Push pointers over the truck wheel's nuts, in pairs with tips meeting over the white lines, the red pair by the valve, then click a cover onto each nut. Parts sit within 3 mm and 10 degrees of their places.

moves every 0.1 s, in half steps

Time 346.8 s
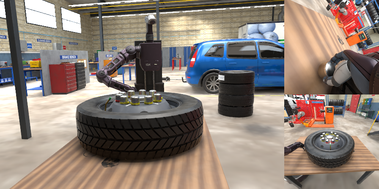C510 R503610667501597477600500505037t513514604i520565605m505562605r491534553l482533548e423538689

R502484502r500500498
R502468500i499492499r500500498l500500498
R502450500
R502432500r500500498l500500498
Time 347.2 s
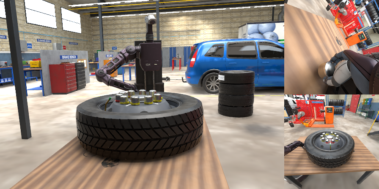C510 R503604667501597477600500505037t513514604i520564605m506561605r492533551l482533545e421535688

R502418500502498500500
R502412500504496500500
R502408500504494500500r500501498l500501499
R502406500504492500500
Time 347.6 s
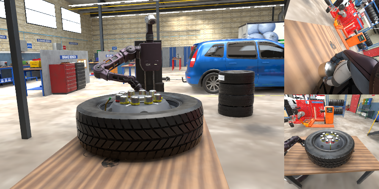C510 R503587667502598479600500507037t513514604i520564605m506561605r492534549l482533544e417527686

R502408498506492500500
R504408496506492500500
R504406494506492502500
R506408486506494502500
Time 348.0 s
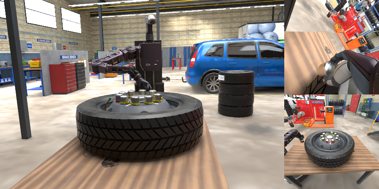C510 R504568667502598483599500513037t513514604i520564605m506561605r492534548l482534543e416517682

R508414474
R510422456502504500500e508458472
R511432440502510500500
R511448428500516500500
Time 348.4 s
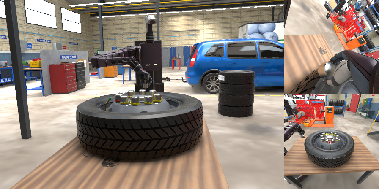C510 R505552659502599485599500511037t513514604i520564605m506561605r492534548l482534543e417509676

R513460420498520500500
R515472416496522500500
R515480412496524500500
R515486412494524500500
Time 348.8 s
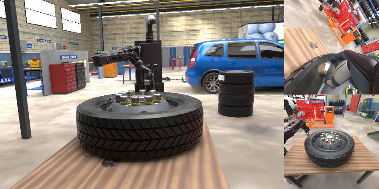C510 R507545642499599483600500496037t513514604i520564605m506561605r492534548l482534543e422507670

R515488410494526500500
R517490410494524500500
R517490410494522502500e536492468
R517492410494522502500e542490466
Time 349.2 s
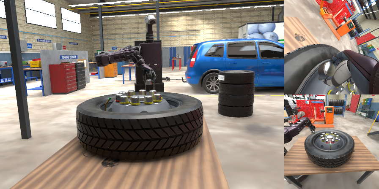C510 R510543623496598481598500479037t513514604i520564605m506561605r492534548l482534543e430507663

R519494410496520502500
R521494410496518500500
R521494410496516500500
R521494410496516500500
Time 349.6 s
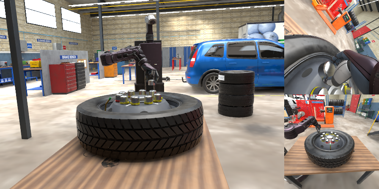C510 R514542604493598480594500467037t513514604i520564605m506561605r492534548l482534543e440506656

R521496410496514502500
R521500412496512502500
R523502412498512502500
R521506418498512500500
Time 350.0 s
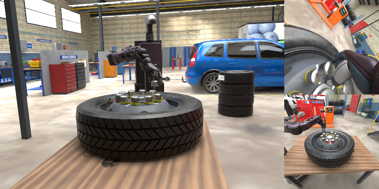C510 R518542586491598481591500459037t513514604i520564605m506561605r492534548l482534543e455505650

R519510430496510500500
R514516450
R508520470498504502500
R504518486
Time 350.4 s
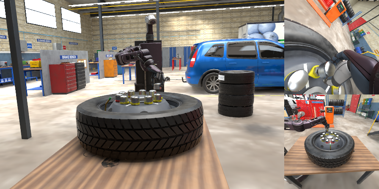C510 R521544575490598481589500454037t513514604i520564605m506561605r492534548l482534543e467505647

R504512496
R502506500498500500500
R502504502
R500500502498500500500
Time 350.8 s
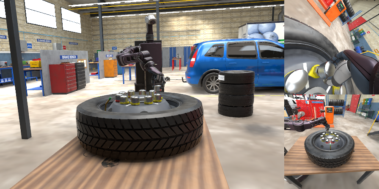C510 R521546574490598480589500454037t513514604i520564605m506561605r492534548l482534543e468506647

R502500502
hold
hold
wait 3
R502496504
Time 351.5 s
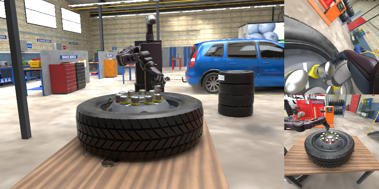C510 R521547574490597480589500454037t513514604i520564605m506561605r492534548l482534543e468506647

hold
hold
hold
R504508498506500500500t501521496i499488498m499491498r500501500l500501500
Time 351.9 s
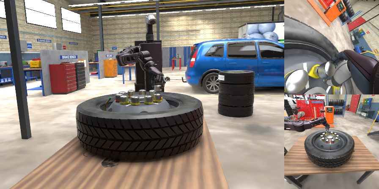C510 R521546574490597480589500454037t513514604i520564605m506561605r492534548l482534543e468506647

R506516496512500500500t503531491i498482496m499486496
R506520498510500500500t503533490
R504520502504500500500t503533489i498481495m500485495r500501499
R500520504
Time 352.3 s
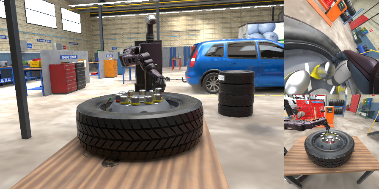C510 R522551573490598486589502454035t512515604i520564605m505560605r492536548l482535543e473507647

R500522504
R502522502
R502522502
R502520502
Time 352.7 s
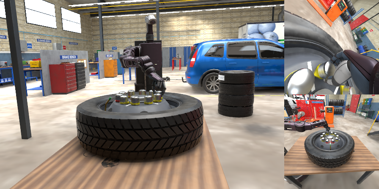C510 R521555573490598486589502454035t512515604i520564605m505560605r492536547l482535543e474509647

R500520504
R502522504
R502528504
R502528502
